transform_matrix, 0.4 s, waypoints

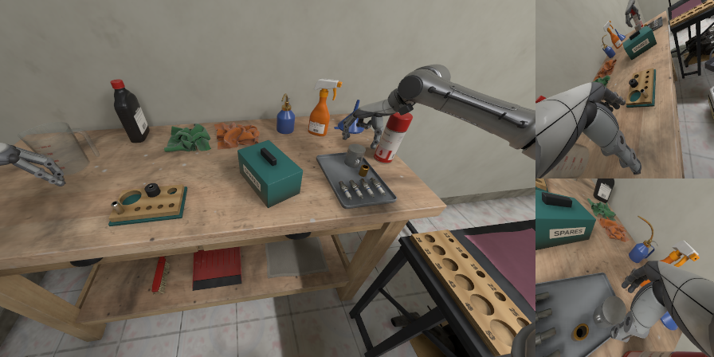R 706 -398 259, 0 0 -100, 79 62 0, 75, tips 11 5 134, 26 97 135, 7 96 135, -11 44 71. L 539 473 303, 1 0 -100, -58 82 0, 104, tips 9 10 133, 25 -112 135, 6 -113 135, -11 -113 131. Base. Head -8 42. Camera 138 -12 645, 73 -10 -67, -14 -99 0
right matrix: -0.619 0.786 -0.003 0.706 0.786 0.619 0.001 -0.398 0.003 -0.002 -1.000 0.259; gripper: 0.075; thumb: 0.011 0.005 0.134; index: 0.026 0.097 0.135; middle: 0.007 0.096 0.135; ring: -0.011 0.044 0.071
left matrix: -0.817 -0.576 0.005 0.539 -0.576 0.817 -0.002 0.473 -0.003 -0.005 -1.000 0.303; gripper: 0.104; thumb: 0.009 0.010 0.133; index: 0.025 -0.112 0.135; middle: 0.006 -0.113 0.135; ring: -0.011 -0.113 0.131
base: 0.000 0.000 0.000
head: -0.138 0.733

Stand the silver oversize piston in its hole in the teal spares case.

right matrix: -0.618 0.786 -0.001 0.705 0.786 0.618 -0.002 -0.397 -0.001 -0.002 -1.000 0.221; middle: 0.007 0.097 0.135
left matrix: -0.817 -0.576 0.005 0.539 -0.576 0.817 -0.002 0.474 -0.003 -0.005 -1.000 0.303
base: 0.000 0.000 -0.001
